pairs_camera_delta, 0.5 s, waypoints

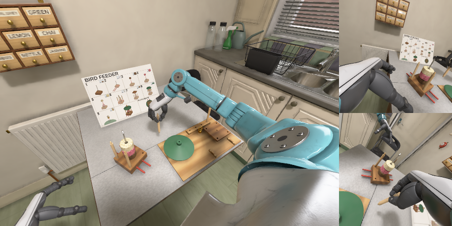R -52 31 663, -2 75 66, -96 17 -23, 2, tips 16 38 124, 21 53 124, 4 57 125. L -294 253 433, 58 6 81, 71 46 -54, 96, tips 15 12 123, 21 -106 124, 4 -106 125. Base. Head -45 41. Camera 1369, 0 -76 -65

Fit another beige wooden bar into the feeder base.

R: position x=-110 y=+34 z=-28 rotation rx=+0.4 ry=-8.4 rz=-6.1 grip=-2 thumb thumb_x=+0 thumb_y=+6 thumb_z=-2 index index_x=+0 index_y=-3 index_z=-1 middle middle_x=+1 middle_y=-5 middle_z=-2 | L: position x=+0 y=+0 z=+0 rotation rx=+0.0 ry=+0.0 rz=+0.0 | head pan=+0.1 tilt=+0.0
